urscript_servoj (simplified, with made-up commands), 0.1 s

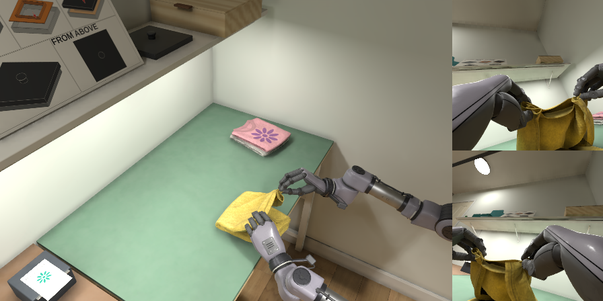R joints 3 1 99 102 -34 -74, 572 -71 121, 65 68 -33, 45 0 89, 0, tips 16 48 121, 21 59 126, 5 57 125, -11 51 122, -29 52 109. L joints 3 0 97 102 -31 -78, 584 72 114, 69 -64 -34, -44 0 -90, 0, tips 14 -45 122, 21 -59 126, 5 -60 126, -11 -52 122, -29 -53 109. Torso joints 493. Base. Camera 290 749 938, 41 -67 -61, -85 -53 1
right: servoj([0.0472, 0.0126, 1.7315, 1.7821, -0.5886, -1.2953])
right: rq_move(255)
right: set_thumb([0.016, 0.048, 0.121])
right: set_index([0.021, 0.059, 0.126])
right: set_middle([0.005, 0.057, 0.125])
right: set_ring([-0.011, 0.051, 0.122])
right: set_little([-0.029, 0.052, 0.109])
left: servoj([0.0608, -0.0055, 1.6992, 1.7814, -0.5465, -1.3553])
left: rq_move(255)
left: set_thumb([0.014, -0.045, 0.122])
left: set_index([0.021, -0.059, 0.126])
left: set_middle([0.005, -0.060, 0.126])
left: set_ring([-0.011, -0.052, 0.122])
left: set_little([-0.029, -0.053, 0.109])
set_torso([0.493])
set_base([0.000, 0.000, 0.0000])

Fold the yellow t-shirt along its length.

right: servoj([0.0407, 0.0437, 1.6519, 2.0051, -0.6290, -1.5332])
right: set_thumb([0.019, 0.067, 0.111])
right: set_index([0.020, 0.041, 0.119])
right: set_middle([0.005, 0.049, 0.122])
left: servoj([0.0479, 0.0227, 1.6348, 2.0024, -0.5756, -1.5877])
left: set_thumb([0.018, -0.066, 0.112])
left: set_index([0.021, -0.042, 0.119])
left: set_middle([0.005, -0.050, 0.121])
left: set_ring([-0.011, -0.053, 0.122])
left: set_little([-0.030, -0.054, 0.109])
